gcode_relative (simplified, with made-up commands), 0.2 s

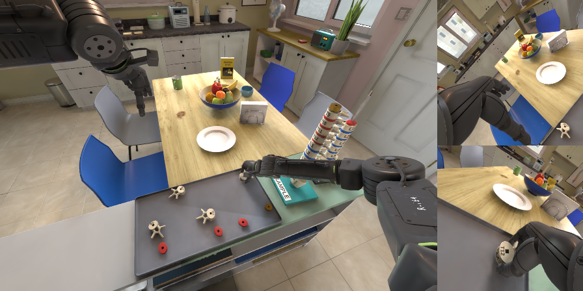R 574 -190 27, -1 21 -98, 100 4 -1, 28, tips 12 11 105, 12 67 106, 5 37 62, -8 34 55, -18 33 50. L 555 120 435, 0 0 -100, -100 0 0, 81, tips 13 10 103, 18 -89 104, 3 -90 105, -11 -90 102, -24 -88 86. Base. Head -8 44. Camera 136 -12 664, 71 -10 -70, -14 -99 0

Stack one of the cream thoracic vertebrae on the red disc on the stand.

T1 G91 G1 X-0.4 Y0.4 Z-0.5 A0.0 B0.0 C0.0 S22.0
T1 M100 (thumb) 0.1 2.8 0.0
T1 M100 (index) 0.1 -4.9 0.0
